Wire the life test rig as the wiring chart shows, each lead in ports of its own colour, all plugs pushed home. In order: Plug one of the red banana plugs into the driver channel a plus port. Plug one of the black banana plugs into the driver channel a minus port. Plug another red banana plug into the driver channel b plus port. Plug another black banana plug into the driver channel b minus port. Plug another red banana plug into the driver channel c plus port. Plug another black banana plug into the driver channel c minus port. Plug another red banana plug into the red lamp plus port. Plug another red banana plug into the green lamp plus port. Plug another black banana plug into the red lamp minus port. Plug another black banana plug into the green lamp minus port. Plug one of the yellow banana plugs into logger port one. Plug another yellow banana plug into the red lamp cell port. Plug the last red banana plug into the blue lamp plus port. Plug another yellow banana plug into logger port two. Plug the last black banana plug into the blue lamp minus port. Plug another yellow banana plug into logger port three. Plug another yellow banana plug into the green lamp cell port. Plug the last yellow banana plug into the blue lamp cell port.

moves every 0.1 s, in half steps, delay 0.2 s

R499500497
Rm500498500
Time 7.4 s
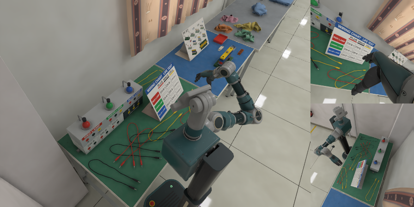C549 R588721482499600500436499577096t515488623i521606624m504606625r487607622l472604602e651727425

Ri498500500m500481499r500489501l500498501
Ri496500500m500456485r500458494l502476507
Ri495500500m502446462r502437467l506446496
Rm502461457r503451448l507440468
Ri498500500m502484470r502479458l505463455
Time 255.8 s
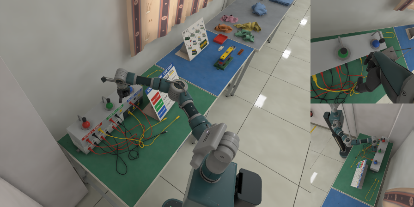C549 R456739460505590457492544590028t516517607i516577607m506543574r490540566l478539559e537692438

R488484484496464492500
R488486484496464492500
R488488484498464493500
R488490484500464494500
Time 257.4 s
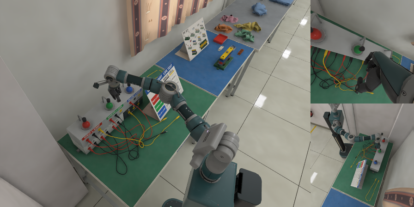C549 R453734456535586464455549575028t516517607i516577607m506543574r490540566l478539559e528689433

B491472500
B490467499
B488463499
B487459499
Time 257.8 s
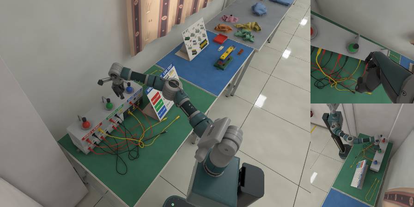C549 R459735464535586464455550575028t516517607i516577607m506543574r490540566l478539559e535689442

B486456500
B485453500
B484450499
B484448499
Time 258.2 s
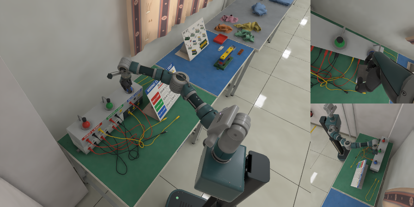C549 R471735478535586463455550575028t516517607i516577607m506543574r490540566l478539559e547689457

B483446499
B483446500
B483446500
B483446499
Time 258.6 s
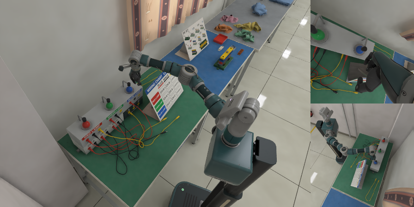C549 R485735497535586463456550575028t516517607i516577607m506543574r490540566l478539559e562689475

B483447499
B484449499
B485452499
B485454499
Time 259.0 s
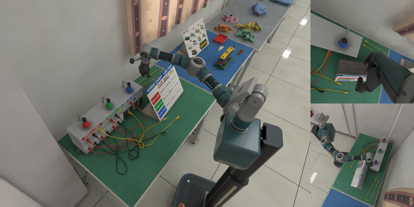C549 R500735515535586463456550575028t516517607i516577607m506543574r490540566l478539559e576689493

B486458500
B488462500
B490466500
B491471500
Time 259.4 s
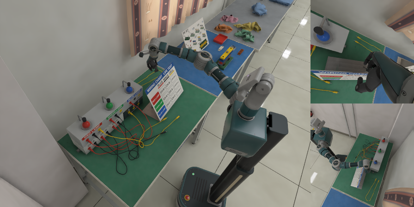C549 R514735532534586463456550575028t516517607i516577607m506543574r490540566l478539559e588689508

B492476500
B494482499
B496487499
B498493500
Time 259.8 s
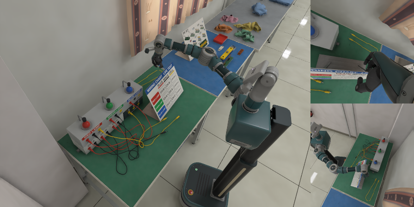C549 R520735540535586463456550575028t516517607i516577607m506543574r490540566l478539559e595689516

hold
hold
hold
hold
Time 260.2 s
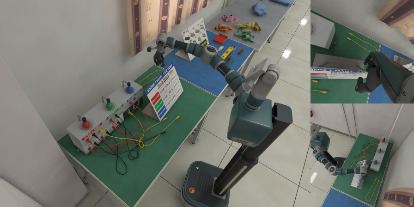C549 R522735542534586463456550575028t516517607i516577607m506543574r490540566l478539559e596689518

hold
R499498496501492498500
R492498491501484496500
R487498487501476496500
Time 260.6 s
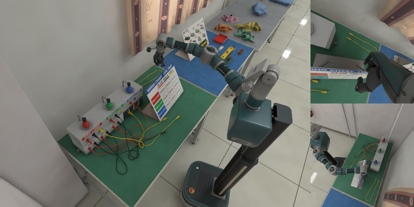C549 R522735542535586463456550575028t516517607i516577607m506543574r490540566l478539559e596689518

R485500487502470494500
R487500489504466495500
R487502489506466496500
R489506488506468496500
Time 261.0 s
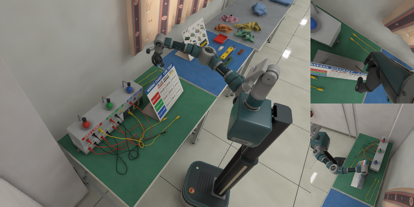C549 R519735541545585473443551564028t516517607i516577607m506543574r490540566l478539559e591689514

R491508489506468496500
R493510489506472496500
R496508492505476497500
R498508493505482497500
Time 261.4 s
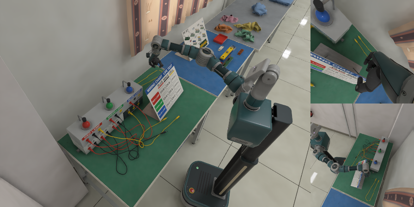C549 R516736540552584486432551553028t516517607i516577607m506543574r490540566l478539559e588689512

R501506496504488499500
hold
hold
hold
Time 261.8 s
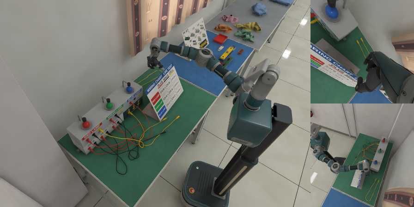C549 R516738540555584494427551546028t516517607i516577607m506543574r490540566l478539559e588690512

R501498496
hold
Rt500500501i500501503m500500501
Rt501496508i500507511m499501512r500499505l501499501
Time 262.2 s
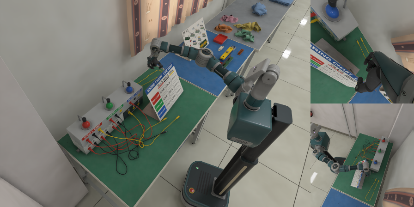C549 R516738540554584494427550547028t516517607i516577607m506543574r490540566l478539559e588690512

Rt502486515i502518516m498512532r499502527l502497513
Rt499477515i503522513m498542546r496528550l499509538
Rt498478507i505516505m499554536r496557548l493541546
Rt500486501m500543515r498557526l492565526
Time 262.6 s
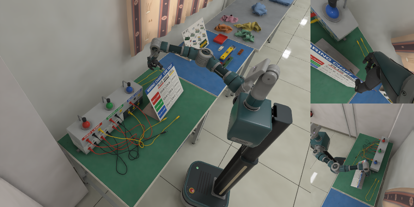C549 R516738540554584494427550546059t517503622i517596625m504557610r489543597l480536578e588690512

Rt499493499i502504499m500525502r501533506l492551504
Rm500512499r501516498l500522495
Rr500509498l501507497
R504500495t500502501i500495501m500498500r500503498l502495502
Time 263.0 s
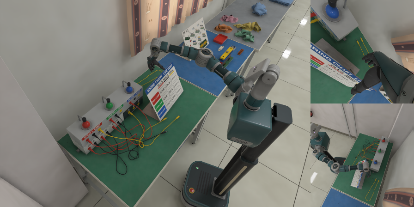C549 R516738540554584494427551546096t515488623i521605624m504604626r487600623l471599605e588690512

R508510490t500507501i500488501m500491500r500494499l500494503
R513524485t500512501i500485501m500488500r500489500l500493503
R520534483t500513501i500488500m500488500r500488500l500493503
R525540483i500489500m500488500r500488500l500491502
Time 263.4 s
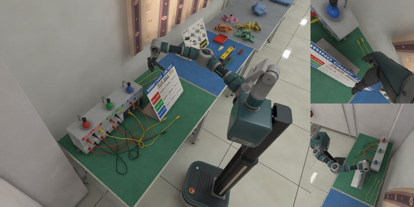C549 R517741538554584494427550547082t515496624i521591626m504595625r487596622l472594607e590691514

R525544481i500489500m500488500r500488500l500488501
R525544481t500503498i500488500m500488500r500488500l500488500
R520536483t500508499i500488500m500488500r500488500l500489500
R514526488t500510500i500489500m500488500r500488500l500489500
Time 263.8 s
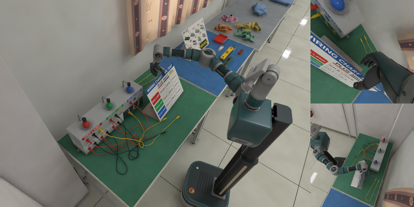C549 R522750535555584495427550547058t515505624i521577626m504580625r487580622l472579609e596695518

R509514492t500512500i500492500m500488500r500488500l500490500
R506508494t500512500i500494500m500495500r500495500l500495500
Rt500511500i500496500m500495500r500495500l500497500
Rt500511500m500496500r500497500
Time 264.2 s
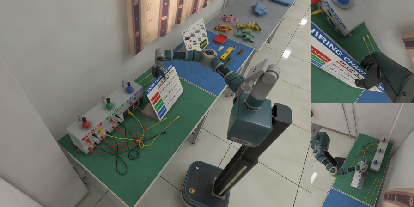C549 R523753534554584495427550547034t515518624i521567626m504568625r487568622l472568609e598696520

Rt500506499i500495499m500496499r500492500l500494500
Rt500501500i500498500m500498500r500498500l500498500
Rt500504500i500495500m500495500r500495500l500494500
Ri500496500r500495500l501494500
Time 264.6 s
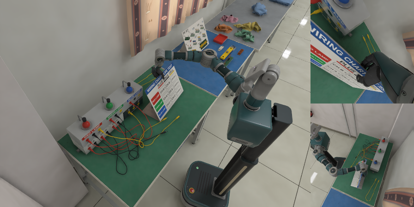C549 R523754534555584494427550547021t515527624i521562625m504564625r487562622l472564609e598697520

Rt500505500i500495500m500495500
Rt500505500i500495500m500495500r500494500l500494500
Rt500505500i500495500m500495500r500494500l500495500
Rt500505500i500494500m500495500r500494500l500496500
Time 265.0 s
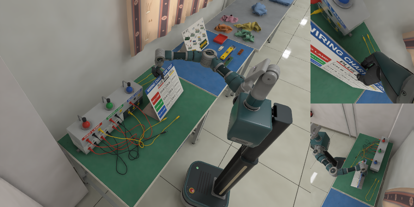C549 R523754534554584494427550547008t515533624i521556626m504557625r487556622l472556609e598697520

Rt500505500i500495500m500495500
Rt500505500m500496500
Rt501514495i499492496m500497498r500496499l500496500
Rt503527487i499485493m500495496r501495498
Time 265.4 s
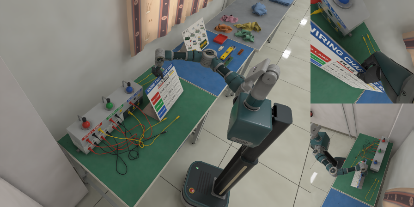C549 R523753534554584494427550547000t515536625i521551626m504552626r487552622l472553609e598697520

Rt505538478i498480489m501491494r501493497
Rt505537479m501492495l501497499
Ri495480490m501491496
Rr502493497l501497499
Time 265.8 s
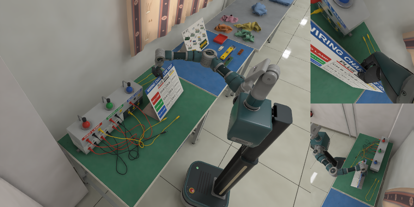C549 R524754534555584495427551546000t516539624i522550625m505551624r487550622l472550610e598697520

hold
Rt505537479i497479489l502497499
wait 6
R504492501502504501500
R506486508502508501500
R512484521502510501500
R520486530502512501500
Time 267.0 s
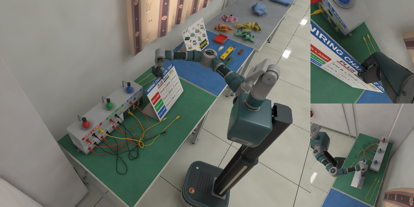C549 R524753535554584494427551547000t516538624i521550625m505551625r488550622l472550610e598696520

R525488540502512501500
R529490547501510498500
R533492555501510498500
R536494556503510499500
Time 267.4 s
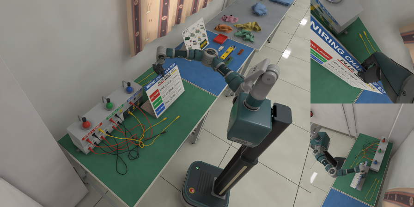C549 R528752543554584490432550553000t516539624i522551626m505551625r488550622l473548609e602696522

R546494553502512501500
R557492546502512501500
R566492524502512501500
R571494502501510498500
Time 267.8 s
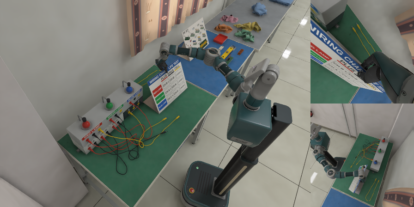C549 R536752553553584486435550557000t516539624i522551626m505551625r488550622l473549609e609696525

R567496482501506498500
R557500472501504498500
R546502469501504498500
R537504470t504536480i497477488m499493496l499500500
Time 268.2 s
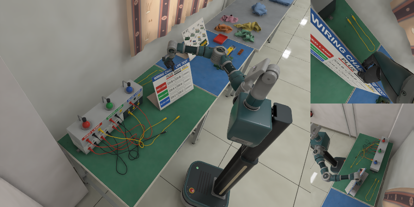C549 R549751554552584484438550561000t516539624i522551626m505550625r488548621l474547609e622696530

R526506477498492499500
R518508485498486499500
R509506490501488498500
R502498494501494498500
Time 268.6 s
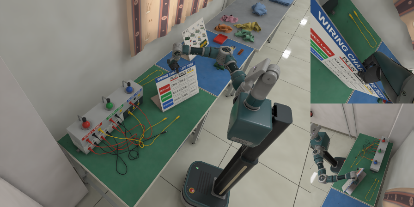C549 R556753549552584485437550559000t517540623i521552626m504550625r488548621l473547609e629697531

hold
Rt503534481i497475487
R501494496
R501490496500498500500
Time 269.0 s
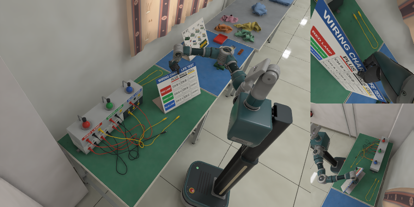C549 R556753549553584486436551557000t517540623i521552626m504550625r488548621l473547609e629697531

R501484498500494500500
R501484498502490501500
R499486497502488501500
R501492496501484498500
R499492497501482498500
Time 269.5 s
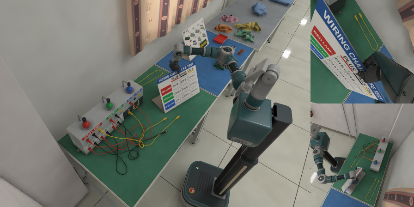C549 R556752549554584490432550553000t517540623i521553626m504550624r488547621l473547609e630697531

R501494496500482500500
R501494496500482500500t502534481i497474486r500499499
R504496495500482500500
R502500494501484498500
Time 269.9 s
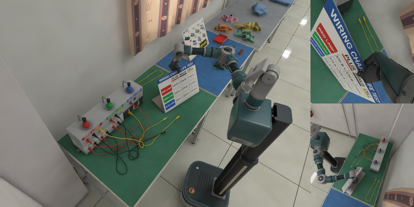C549 R556752549555584497425550544000t518540623i521553626m504549624r488545620l473547609e631697531

R502504494501488498500
R504506495t500533482i497473486m501495498r500499500
R503504497498496499500
hold
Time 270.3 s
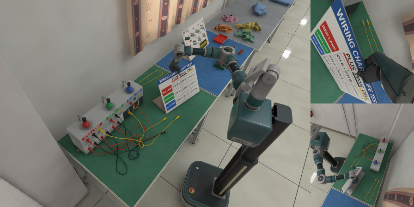C549 R557753549555583501423551539000t518540623i521553626m504550625r488546620l473547609e631697531

hold
R506490496m500495497r501498499
R511486491
R517486487
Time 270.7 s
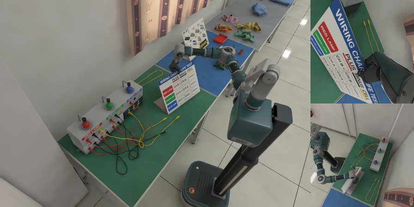C549 R557753549555583500423551538000t518540623i521553626m504549625r488545620l473547609e632698531

R518492485
R517500487
R514506490t499533482i497472485r500499499
R507504492
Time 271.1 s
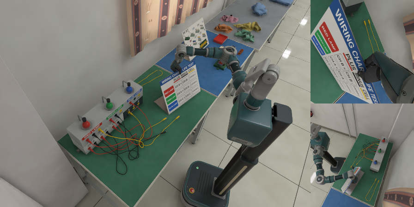C549 R560752547555584501422550538000t518540623i521553626m504549624r489545620l473547609e635698531

hold
R501496496
hold
R501498496t498525488i498479490m501496498
R501498496502500501500t499509497i499493497m500499499r500499500
Rt500499500i500501500m500501500r500501500
Rt500499500m500501500r500502500l500502500
